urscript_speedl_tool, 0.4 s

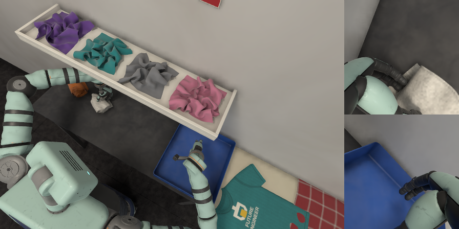R 209 871 252, 4 100 8, 46 -9 89, 68, tips 12 -1 105, 18 79 105, 3 79 105. L -283 920 539, -44 81 -37, -62 -58 -52, 43, tips 12 -11 104, 18 -67 105, 4 -67 106. Base. Camera 1776, 10 89 45, 99 -12 0

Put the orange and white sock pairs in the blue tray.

speedl(in_tool([0.001, -0.001, -0.001, 0.00, 0.00, 0.00]), a=5) # right
rq_move(41) # right
set_thumb([0.000, 0.000, 0.000]) # right
set_index([0.000, 0.000, 0.000]) # right
set_middle([0.000, 0.000, 0.000]) # right
speedl(in_tool([0.000, 0.047, -0.050, 0.53, -0.02, 0.04]), a=5) # left
rq_move(89) # left
set_thumb([0.000, 0.011, 0.000]) # left
set_index([0.000, -0.011, 0.000]) # left
set_middle([0.000, -0.010, 0.000]) # left
set_base([0.000, 0.000, 0.000])
